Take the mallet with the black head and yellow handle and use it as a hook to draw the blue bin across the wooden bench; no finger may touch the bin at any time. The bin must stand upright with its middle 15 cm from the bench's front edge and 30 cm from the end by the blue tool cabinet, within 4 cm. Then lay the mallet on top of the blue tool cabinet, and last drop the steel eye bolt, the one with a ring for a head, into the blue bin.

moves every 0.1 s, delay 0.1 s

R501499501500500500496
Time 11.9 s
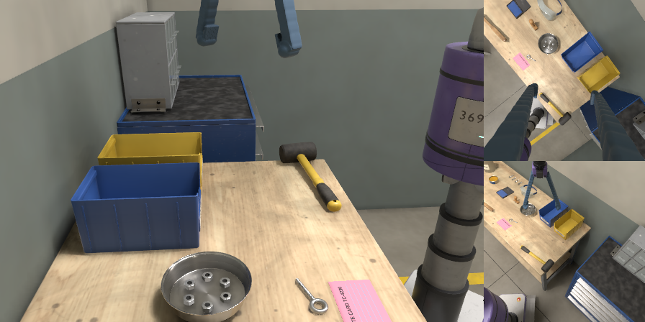C525 R501530454501600500424501565190e593376485

R503502502500503500500
R506506504500507501484
R511513509500515501500
R516521513500523501487
R519528516500528500500
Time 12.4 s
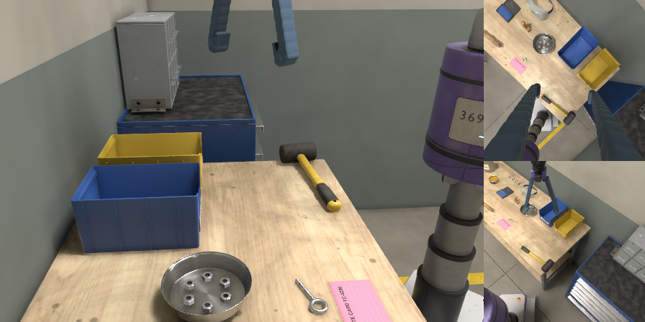C525 R505535457500600500436500577168e594375486

R521530517500530500487
R522530518500531500500
R522530518499531500487
R522530518499531500500
R522530517500531500487
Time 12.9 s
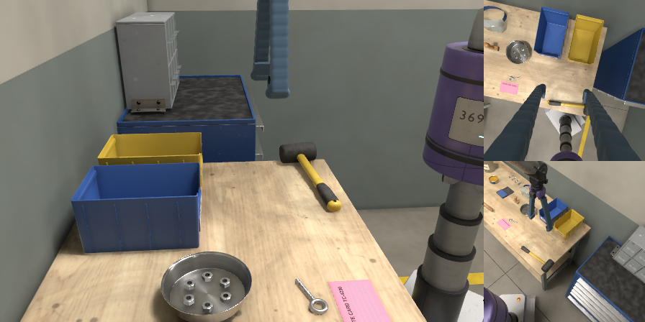C525 R516552466500600499489501599136e594375489

R522530517501531500500
R521531517500531499487
R521531518500531499500
R522531518500531500487
R523530517500531500500
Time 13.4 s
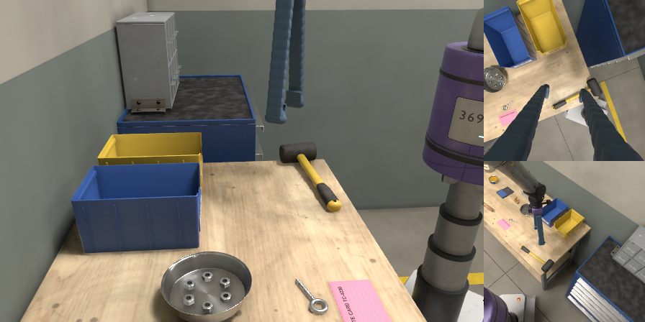C525 R527570475500600500547500588106e590377491

R522530517500531500487
R521531517500531500500
R521531517500531500487
R522529517500531500500
R521528517500529500495
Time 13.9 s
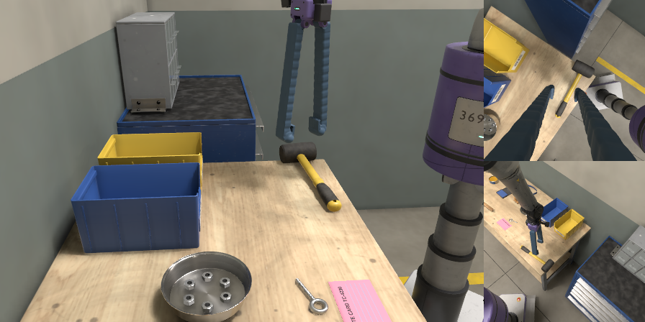C525 R539588485500600499589501546074e582382493

R517523513501524500500
R512516509501517500500
R506508505500509500500
hold
hold
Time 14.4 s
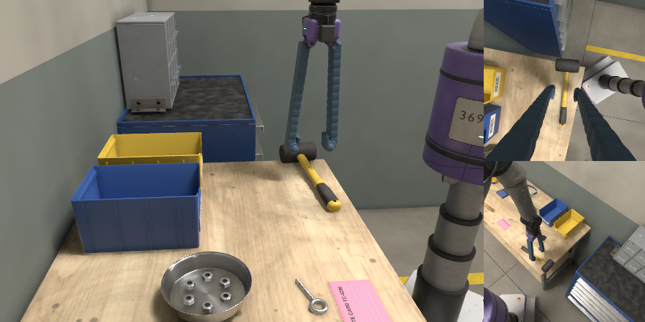C525 R545598490500600500599500515069e575388495

hold
hold
hold
R501498500
R501497501
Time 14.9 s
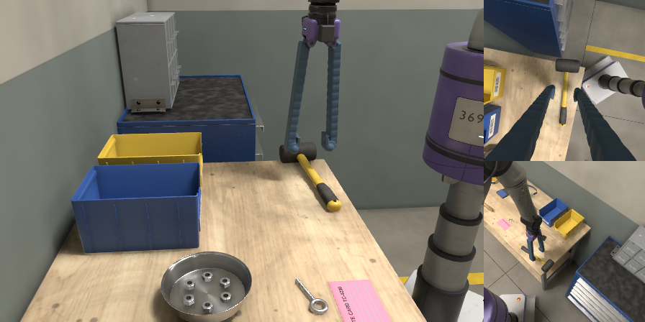C525 R545597490500600500599500515069e575388495

hold
hold
hold
R501500500
R501506501
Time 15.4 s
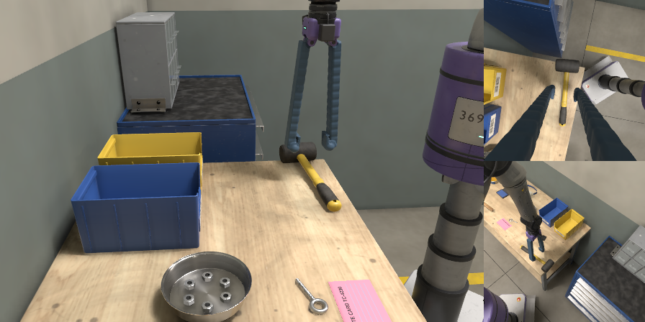C525 R545597490500600500599500515069e576387495

R502514501500499500494
R502524502500498500500
R503531502500498500489
R503531502500498500500
R503527501500498500496
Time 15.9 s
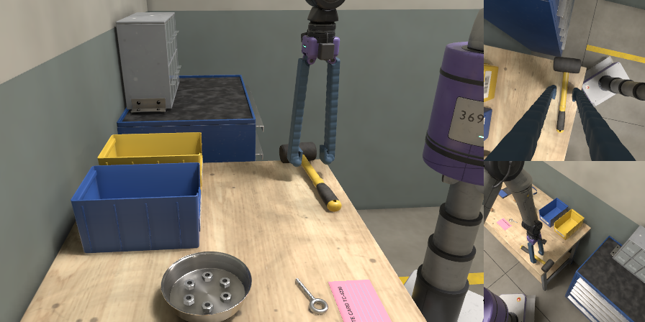C525 R546609491500600500598500518058e567396494

R502520501
R501513501
R501506501
hold
hold
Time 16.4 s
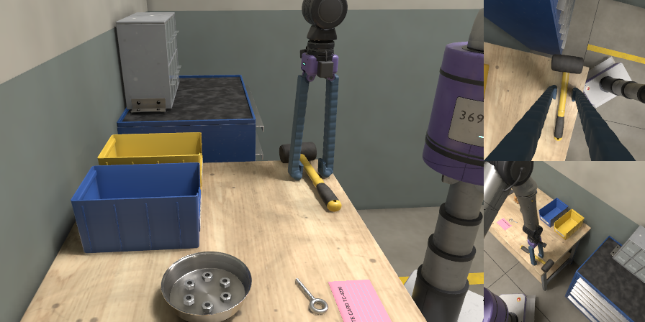C525 R547618491500600500598500519054e559404493

R500499500500500500460
R500499500500500501460
R501499500500500501490
R499500500500500501470
R500500500500500500500
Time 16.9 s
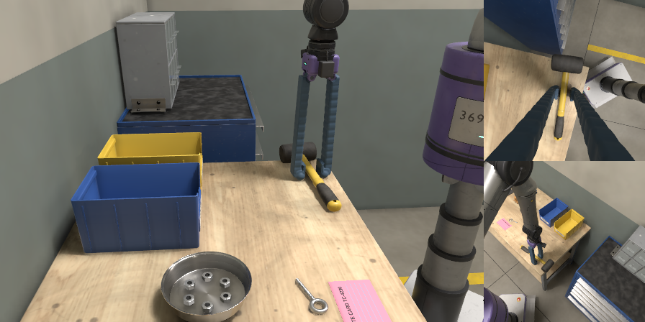C525 R547617491500600500598500519042e560404493

hold
hold
hold
hold
hold
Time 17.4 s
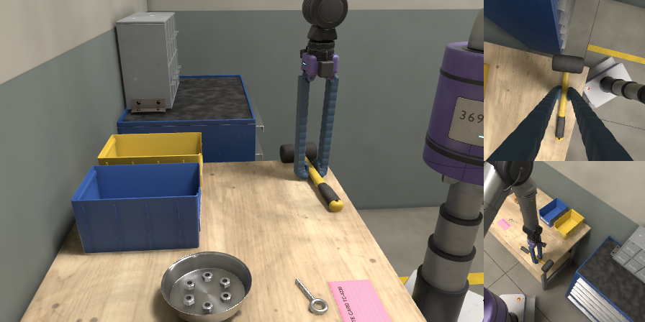C525 R547618491500600500598500519019e559404493

R501494501
R501485501
R501470501
R501457501
R500447501
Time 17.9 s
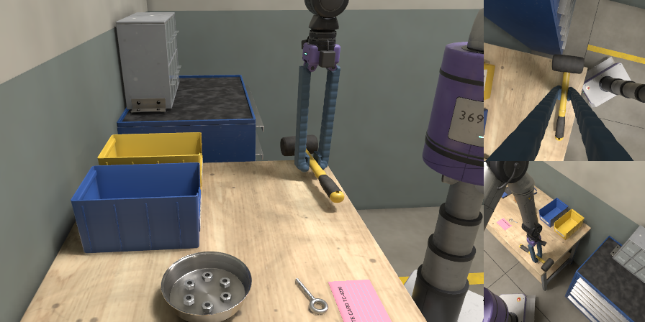C525 R547609491500600500598500519019e564399494

R500443501
R498442498501497499500
R493444493500494499500
R483451483498488499500
R474461474496481498500
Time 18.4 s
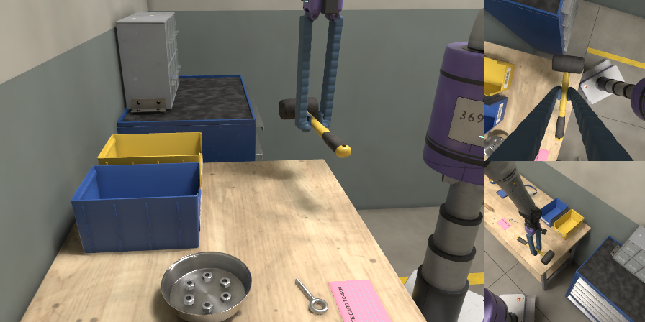C525 R545580488500600498597500525019e587378497

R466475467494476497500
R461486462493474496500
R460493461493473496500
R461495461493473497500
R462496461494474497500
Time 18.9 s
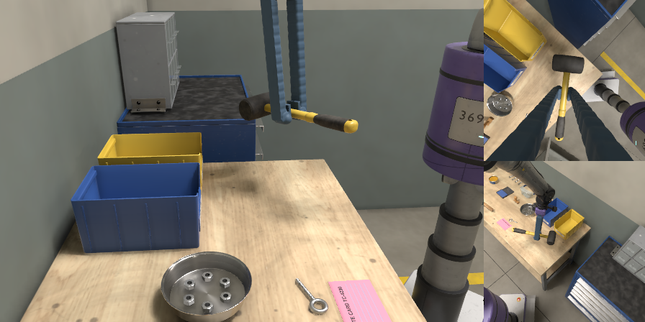C525 R526570469513599490575498567019e583381494

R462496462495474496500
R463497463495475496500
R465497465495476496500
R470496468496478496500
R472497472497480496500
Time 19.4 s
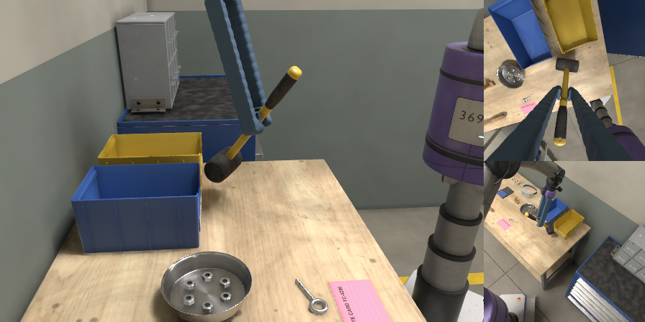C525 R507568449529595491535498594019e563402483

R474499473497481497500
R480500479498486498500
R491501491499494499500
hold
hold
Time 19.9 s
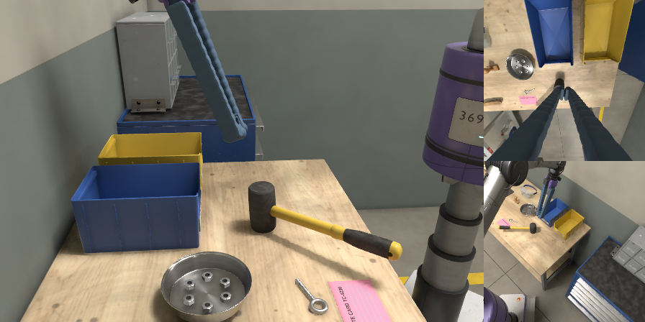C525 R497568438537593497511499599000e551423472

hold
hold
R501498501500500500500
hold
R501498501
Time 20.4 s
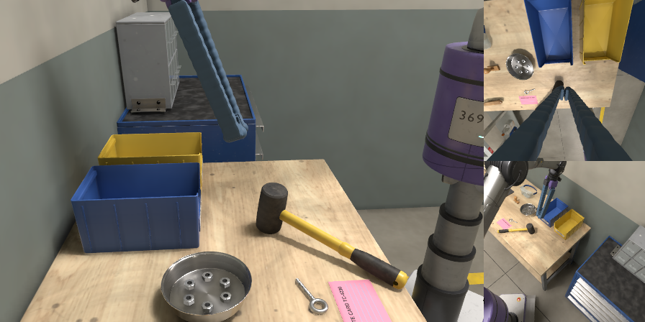C525 R497568439536593496511499599000e552422473

hold
R501499500500500500510
R505499497500502501507
R511500493500504503517
R522502486500508506500
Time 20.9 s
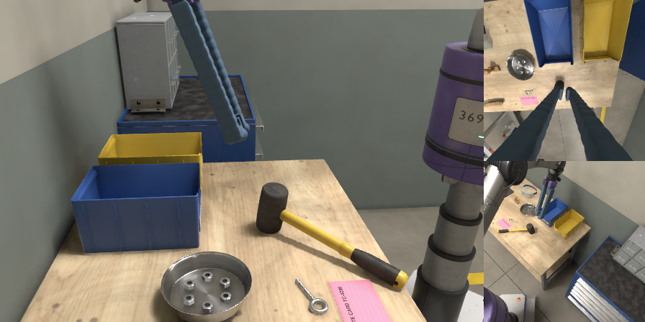C525 R498568438535594496513499599005e552421473

R532503479501513508528
R539504473503516510500
R543505470504517512521
R545507468504518512500
R546508468504518511515
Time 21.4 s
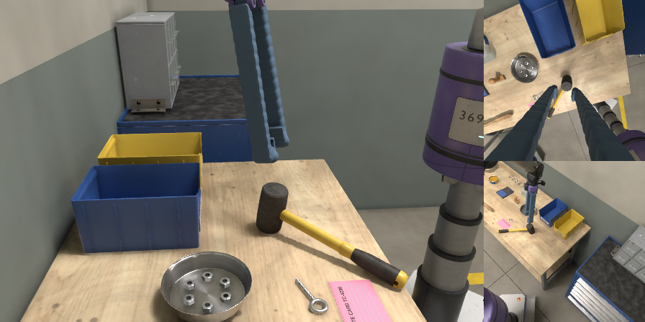C525 R517572424516599494539500592055e571400467

R542519471505517509500
R536531474505515507500
R524540481503510504500
R513543491501505502500
R505535498
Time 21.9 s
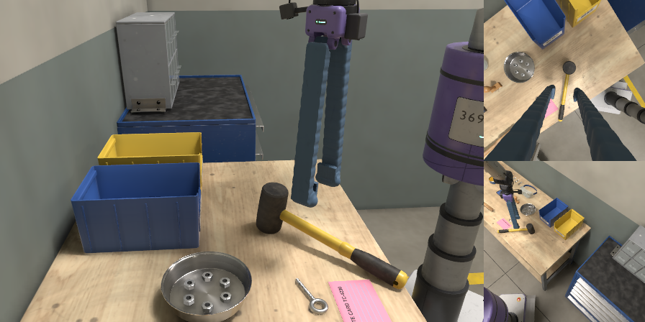C525 R535588411500600501561499579068e587394451

R502522501499501500503
R501510501499501500503
hold
hold
hold
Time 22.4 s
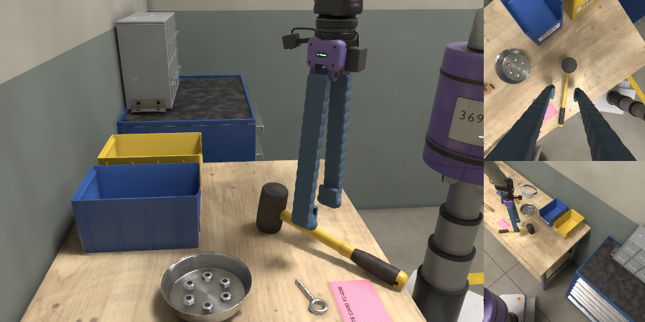C525 R536598411500600500563500578071e583401446

hold
hold
R501504501501500501497
R500511502502501503492
R500520503504502505500
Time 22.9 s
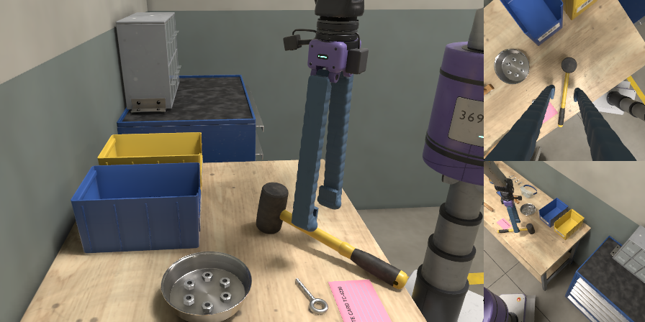C525 R536599411499600501563500578065e583401445

R500526503505502507493
R501526502505501506500
R501521501503501505494
R501515502502501503500
R501510501
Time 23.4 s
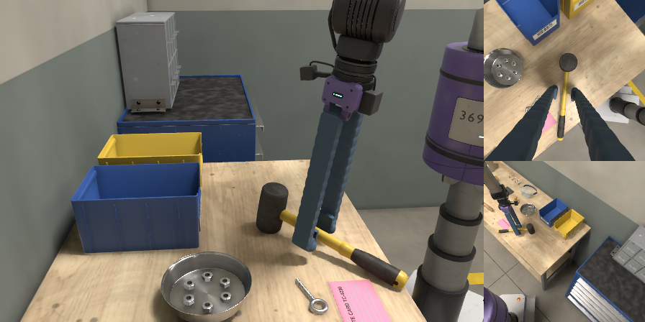C525 R536612412490599509565500576050e582410435

R501505501
R500501501
hold
R501498501500500500460
R501498500500500500460
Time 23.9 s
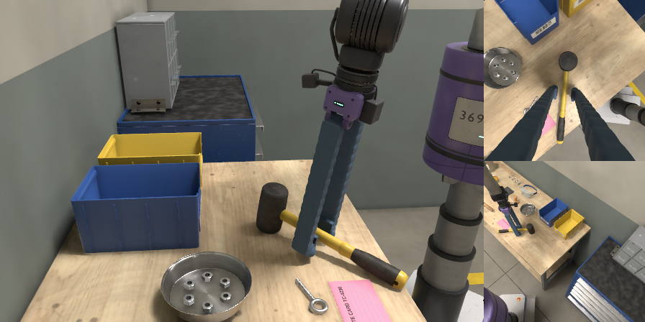C525 R536615413490599509565500576050e582412433

R501498500500500500460
R501498501500500500479
hold
hold
hold
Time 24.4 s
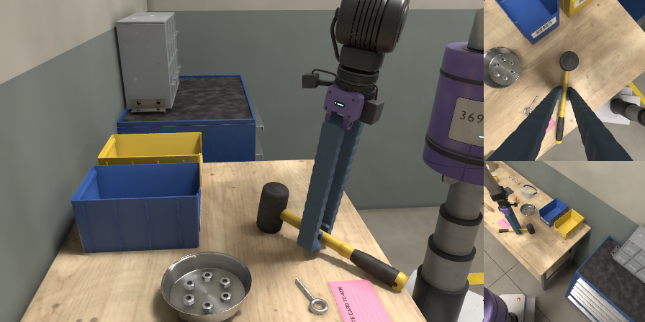C525 R536615412490599509565500576013e582412433

hold
R500492501499500500500
R500484501
R500469501499501499500
R500456501499500499500
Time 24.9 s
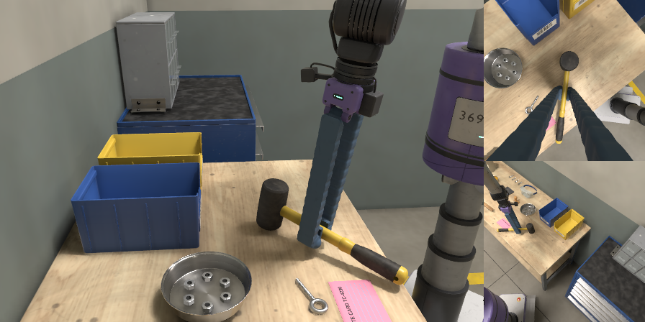C525 R536611413491599508565500576013e582410435

R496447502499498498500
R490446505499495497500
R478455509498490496500
R467467513498484496500
R459480517498481496500
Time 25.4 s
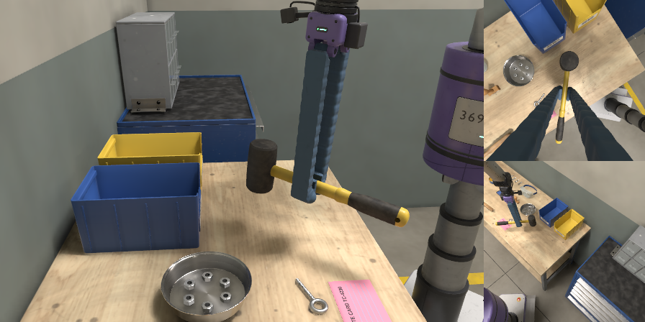C525 R530587415496600502556500583013e587395449

R455491519499479497500
R451498520499477498500
R449500522500476499500
R451500522500476499500
R457500519500479499500
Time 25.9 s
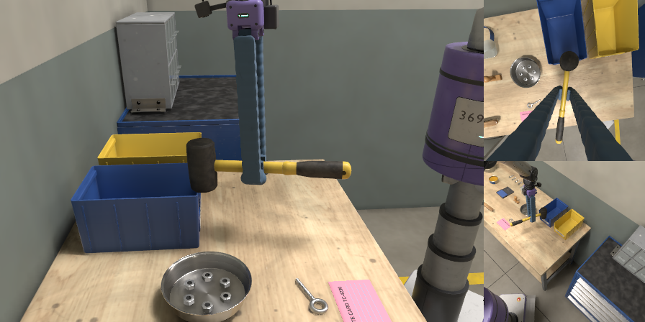C525 R504584425507600499515500599013e570404461

R467500514500484500500
R478499510501490502500
R489497506501494503500
hold
hold
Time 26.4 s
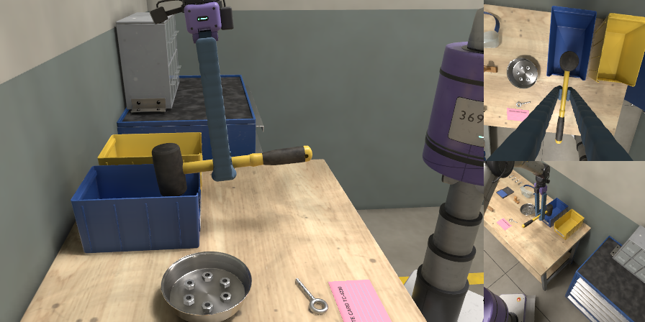C525 R491585430510599501492500600013e560416464

R501497500
hold
hold
R500503501
R500511501500500502500
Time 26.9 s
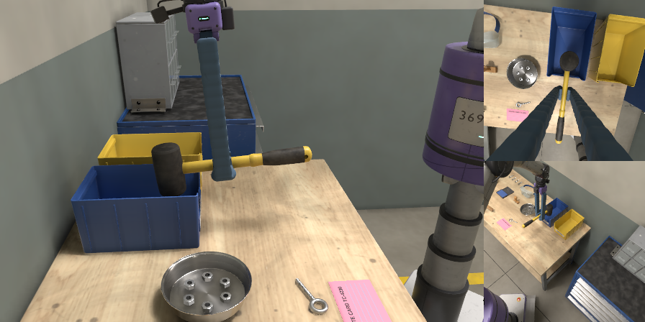C525 R490586430510600501492500600013e560415464

R501522501
R502528502
R506527502
R509520502
R517509503499499502500
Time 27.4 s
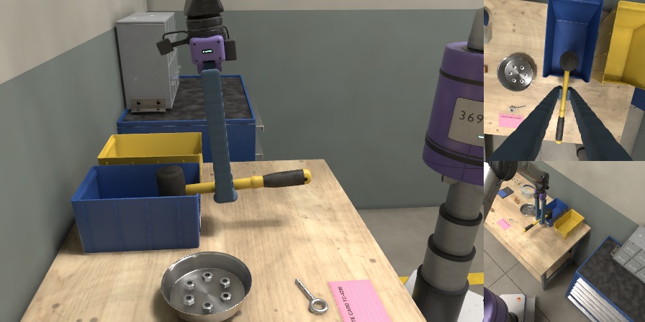C525 R492600431509600501492499600013e556422462

R522500504
R526495506
R530496507
R534497508501499499500
R538496509501498499500
